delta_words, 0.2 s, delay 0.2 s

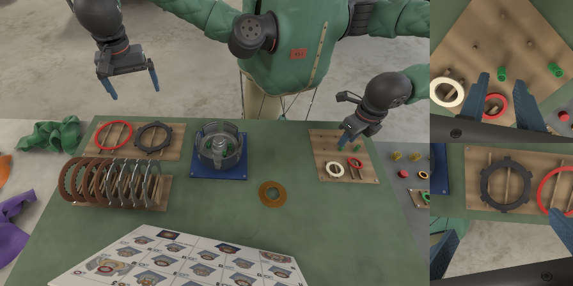R -247 398 467, 0 100 0, -97 0 -24, 110. L 398 572 392, 0 100 0, 90 0 43, 30. Camera 629, -4 82 57, 100 5 0

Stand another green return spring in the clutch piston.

R right 0 L right 1 down 25
